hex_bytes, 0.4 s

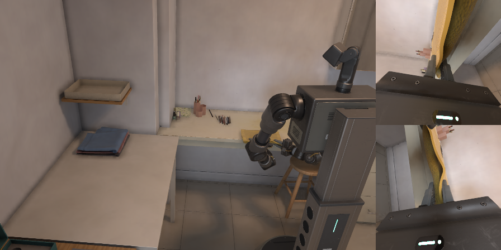R 646 1057 1818, -56 8 82, 1 -99 11, 18. L 471 1058 1830, -26 10 96, 0 99 -10, 13. Base. Camera 1062, 1 46 89, 100 -3 0

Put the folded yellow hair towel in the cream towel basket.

8108007E7800800800E348008017E0800800800EA9800800800
